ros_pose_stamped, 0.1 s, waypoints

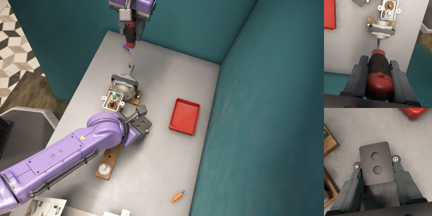R 635 -91 24, 36 42 -83, 76 -65 0, 48. L 597 55 306, -1 1 -100, -97 24 1, 32. Camera 640 -404 788, 9 46 -88, 99 6 13
right_pose: {position: {x: 0.6345, y: -0.0905, z: 0.0237}, orientation: {x: -0.870, y: -0.400, z: -0.262, w: 0.123}}
right_gripper: {position: 0.0480}
left_pose: {position: {x: 0.5969, y: 0.0548, z: 0.3060}, orientation: {x: -0.615, y: 0.788, z: 0.007, w: 0.001}}
left_gripper: {position: 0.0316}

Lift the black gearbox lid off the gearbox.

right_pose: {position: {x: 0.6337, y: -0.0905, z: 0.0204}, orientation: {x: -0.870, y: -0.400, z: -0.262, w: 0.123}}
right_gripper: {position: 0.0380}
left_pose: {position: {x: 0.5967, y: 0.0549, z: 0.3062}, orientation: {x: -0.614, y: 0.789, z: 0.007, w: 0.000}}
left_gripper: {position: 0.0000}
